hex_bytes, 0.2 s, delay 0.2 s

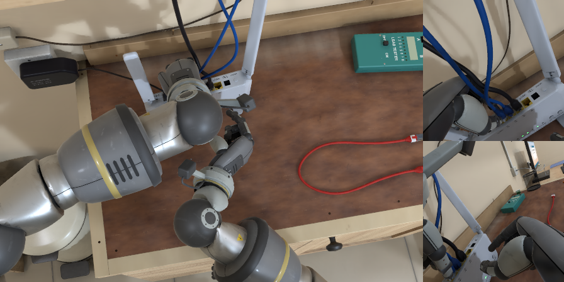R 18 827 294, -29 39 88, 95 0 31, 8, tips 13 24 105, 13 54 106, 6 36 62, -8 34 55, -18 33 50. L -33 812 343, 5 99 10, 33 7 -94, 0, tips 9 -32 104, 14 -46 105, 5 -38 53, -8 -36 47, -18 -35 42. Camera 916, 0 96 29, 100 0 0

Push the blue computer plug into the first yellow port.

800800800800800800E7C80080080080080080080080080080080080080080080080380C8327F17F6801FFF800800800800800800800800800800800800800800800
